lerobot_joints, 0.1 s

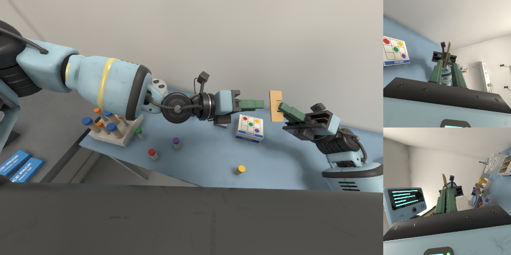R joints 22 43 4 114 -29 54 -19, 432 -244 227, 30 88 37, 48 20 -86, 2. L joints 127 18 -113 115 -45 -20 18, 424 -160 242, 16 -98 -13, -48 -19 86, 23. Torso joints 404. Base. Head 1 57. Camera 184 2 496, 55 1 -84, 3 -100 0
{"right_j1.pos": 21.6, "right_j2.pos": 42.8, "right_j3.pos": 3.9, "right_j4.pos": 114.4, "right_j5.pos": -29.2, "right_j6.pos": 54.2, "right_j7.pos": -19.3, "right_grip.pos": 2, "left_j1.pos": 127.0, "left_j2.pos": 18.4, "left_j3.pos": -112.8, "left_j4.pos": 115.2, "left_j5.pos": -44.7, "left_j6.pos": -19.7, "left_j7.pos": 18.4, "left_grip.pos": 21, "t1.pos": 404.4, "forward.pos": 0.0, "left.pos": 0.0, "turn_left.pos": 0.0, "pan.pos": 1.5, "tilt.pos": 56.8}

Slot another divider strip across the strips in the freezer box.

{"right_j1.pos": 21.6, "right_j2.pos": 42.8, "right_j3.pos": 3.9, "right_j4.pos": 114.3, "right_j5.pos": -29.2, "right_j6.pos": 54.3, "right_j7.pos": -19.3, "right_grip.pos": 0, "left_j1.pos": 126.5, "left_j2.pos": 16.9, "left_j3.pos": -111.5, "left_j4.pos": 112.6, "left_j5.pos": -44.5, "left_j6.pos": -16.6, "left_j7.pos": 19.6, "left_grip.pos": 21, "t1.pos": 404.4, "forward.pos": -0.1, "left.pos": -0.1, "turn_left.pos": 0.0, "pan.pos": 1.5, "tilt.pos": 56.8}
